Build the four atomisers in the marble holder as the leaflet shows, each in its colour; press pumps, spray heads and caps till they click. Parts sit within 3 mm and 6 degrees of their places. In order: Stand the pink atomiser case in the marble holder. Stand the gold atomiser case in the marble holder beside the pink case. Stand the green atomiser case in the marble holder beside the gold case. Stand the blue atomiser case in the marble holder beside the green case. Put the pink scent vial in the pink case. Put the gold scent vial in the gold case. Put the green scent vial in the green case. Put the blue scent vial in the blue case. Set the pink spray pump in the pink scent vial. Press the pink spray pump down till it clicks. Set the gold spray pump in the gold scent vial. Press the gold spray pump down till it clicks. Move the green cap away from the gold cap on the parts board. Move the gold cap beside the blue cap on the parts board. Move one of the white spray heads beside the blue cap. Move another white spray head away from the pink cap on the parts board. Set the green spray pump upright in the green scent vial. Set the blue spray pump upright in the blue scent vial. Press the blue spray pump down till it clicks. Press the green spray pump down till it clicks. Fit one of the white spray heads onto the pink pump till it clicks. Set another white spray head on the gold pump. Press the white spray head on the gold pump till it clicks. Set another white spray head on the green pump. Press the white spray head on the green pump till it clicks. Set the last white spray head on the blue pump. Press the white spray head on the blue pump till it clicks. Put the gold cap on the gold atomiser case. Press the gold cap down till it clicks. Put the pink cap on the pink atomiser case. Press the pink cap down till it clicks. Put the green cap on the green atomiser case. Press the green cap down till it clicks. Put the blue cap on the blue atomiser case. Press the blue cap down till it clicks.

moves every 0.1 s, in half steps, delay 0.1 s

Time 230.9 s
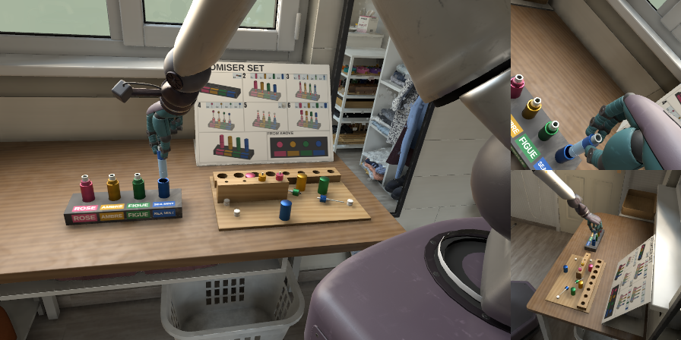C528 R456583418497600505448494585009t514535623i523560625m505559624r490543556l478542551e512470343

R503500499t503513496i498491497
R503504499501500503500
R503508499502500505500
R503510497504500506500
R504510500
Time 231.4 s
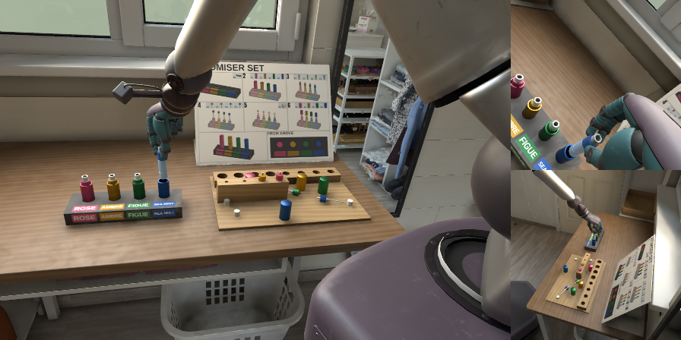C528 R456584417495600506448493585009t514535623i523560625m505558624r490543556l478542551e511471342

R504512500
R503512499
R503512499
hold
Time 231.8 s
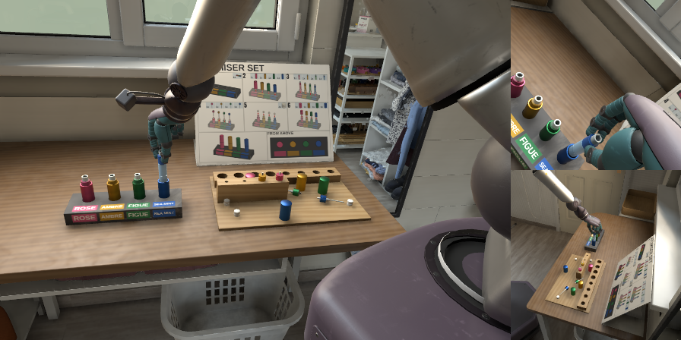C528 R456586417494600507448491585009t514535623i523560625m505558624r490543556l478542551e509472342

R503502499
hold
hold
R503514499
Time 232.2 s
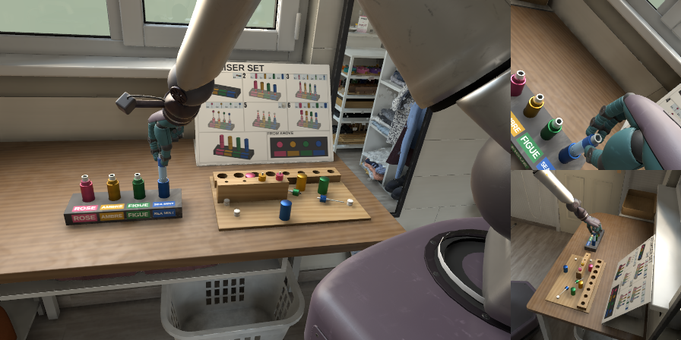C528 R456587417494600507448491585009t514535623i523560625m505558624r490543556l478542551e509473342

R503528499499500502500
R503542499
R503546499
R503542499
